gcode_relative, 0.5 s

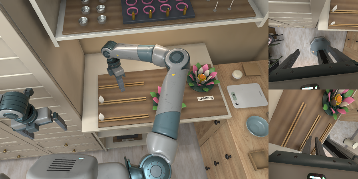R 571 -217 146, -31 -6 -95, -93 -21 31, 16. L 344 140 322, 0 0 -100, 0 -100 0, 128. Base. Camera -17 -174 1120, 50 -10 -86, -26 -97 -4

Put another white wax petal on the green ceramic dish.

T1 G91 G1 X27.8 Y106.2 Z-27.9 A-1.5 B2.6 C-16.4 S16.5
T2 G91 G1 X-0.1 Y1.0 Z-0.1
